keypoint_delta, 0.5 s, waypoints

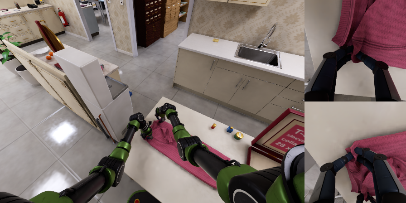R 67 907 570, 0 100 0, 75 0 -66, 1, tips 0 -12 144, 12 6 146, -12 7 146. L -42 905 406, 0 100 0, 89 0 -45, 0, tips 0 8 144, 12 -9 147, -12 -10 147. Base. Head -6 49. Camera 936, 0 75 66, 100 0 0

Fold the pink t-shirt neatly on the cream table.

R523451486503501497496501503t500527485i500480490m500477488 L520452484496500501504500497t500474484i500524487m500523488 B500500500
